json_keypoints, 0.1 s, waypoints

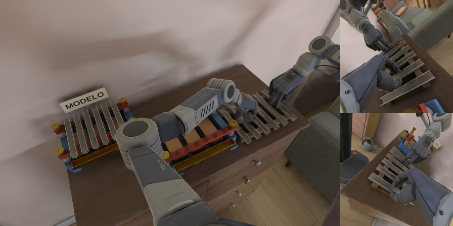R 381 -399 933, 0 4 -100, 10 99 4, 16, tips 15 30 124, 24 60 125, 6 61 125, -10 40 63, -21 40 57. L 399 -230 934, 0 -4 -100, 11 99 -4, 16, tips 15 -32 124, 23 -63 125, 6 -63 125, -10 -40 61, -21 -39 55. Base. Camera 115 224 1588, 56 -28 -78, -53 -85 -7
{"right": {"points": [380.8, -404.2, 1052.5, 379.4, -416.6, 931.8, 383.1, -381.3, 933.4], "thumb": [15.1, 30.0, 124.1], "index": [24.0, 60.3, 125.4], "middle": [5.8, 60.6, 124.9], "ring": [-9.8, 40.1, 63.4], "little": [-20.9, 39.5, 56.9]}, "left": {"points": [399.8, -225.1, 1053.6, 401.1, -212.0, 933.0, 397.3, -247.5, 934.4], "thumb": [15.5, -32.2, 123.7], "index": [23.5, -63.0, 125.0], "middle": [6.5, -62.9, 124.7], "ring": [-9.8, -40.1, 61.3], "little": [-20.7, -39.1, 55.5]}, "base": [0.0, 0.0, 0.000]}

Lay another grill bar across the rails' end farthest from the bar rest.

{"right": {"points": [380.3, -404.4, 1056.5, 380.2, -409.3, 936.1, 382.4, -388.6, 937.1], "thumb": [16.2, 43.6, 120.4], "index": [22.7, 52.0, 122.8], "middle": [5.5, 52.8, 122.1], "ring": [-9.8, 40.1, 61.1], "little": [-20.9, 39.5, 54.9]}, "left": {"points": [399.5, -224.6, 1093.6, 400.4, -218.9, 973.2, 398.0, -240.6, 974.2], "thumb": [16.3, -43.2, 120.3], "index": [22.6, -56.8, 123.2], "middle": [6.1, -56.5, 122.2], "ring": [-9.8, -40.2, 59.2], "little": [-20.8, -39.1, 53.8]}, "base": [0.0, 0.1, 0.000]}
